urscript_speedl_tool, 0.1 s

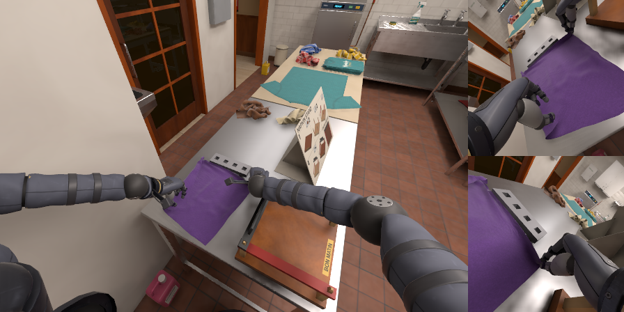R 85 671 498, 3 99 17, 13 -17 98, 0, tips 13 43 125, 20 51 126, 6 45 63, -10 43 56, -22 42 51. L -213 638 400, 0 100 0, -54 0 -84, 14, tips 15 -26 125, 15 -67 125, 6 -44 74, -10 -41 66, -21 -39 60. Base. Head 14 45. Camera 695, 0 71 71, 100 0 0

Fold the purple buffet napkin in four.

speedl(in_tool([0.000, 0.000, 0.000, 0.00, 0.00, 0.00]), a=5) # right
rq_move(255) # right
set_thumb([0.000, 0.000, 0.000]) # right
set_index([0.000, 0.000, 0.000]) # right
set_middle([0.000, 0.000, 0.000]) # right
set_ring([0.000, 0.000, 0.000]) # right
set_little([0.000, 0.000, 0.000]) # right
speedl(in_tool([0.008, -0.001, 0.006, 0.00, 0.00, 0.00]), a=5) # left
rq_move(217) # left
set_thumb([0.000, 0.000, 0.000]) # left
set_index([0.000, 0.000, 0.000]) # left
set_middle([0.000, 0.000, 0.000]) # left
set_ring([0.000, 0.000, 0.000]) # left
set_little([0.000, 0.000, 0.000]) # left
set_base([0.000, 0.000, 0.00])
set_head([0.00, 0.00])
